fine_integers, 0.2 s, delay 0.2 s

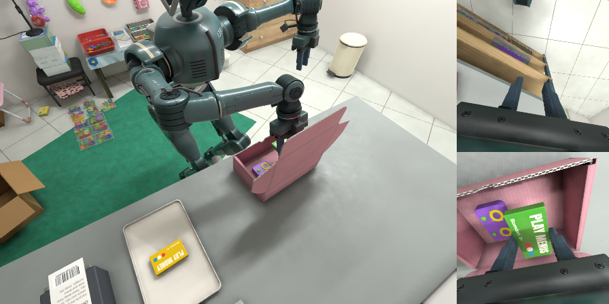R 551 -81 87, 26 -6 -96, 24 97 0, 54. L 373 268 151, 13 0 -99, 0 100 0, 35. Base. Camera 713 -537 661, -42 44 -79, 74 67 -2
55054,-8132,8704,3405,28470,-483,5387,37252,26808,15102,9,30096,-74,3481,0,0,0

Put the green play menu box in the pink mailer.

55114,-8230,3222,3362,28466,-454,4445,37254,26798,15106,31,30100,-59,3481,22,7,-5
